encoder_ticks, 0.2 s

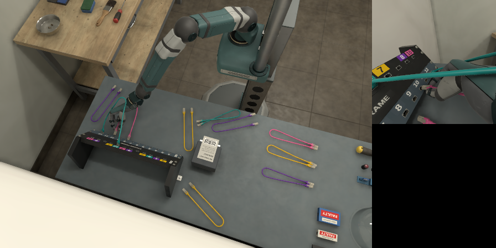R joints -49 61 79 -20 65, 541 605 916, -4 78 -62, 100 4 -1, 2, tips 15 35 124, 16 59 125, 7 44 63. Torso joints 670. Base. Camera 13 930 2090, 16 -35 -93, -95 -29 -5
1493,2743,2951,1816,2789,2,15,35,124,16,59,125,7,44,63,670,0,0,2048

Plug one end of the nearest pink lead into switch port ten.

1491,2751,2934,1839,2802,0,16,40,123,17,52,123,7,44,64,670,0,0,2048
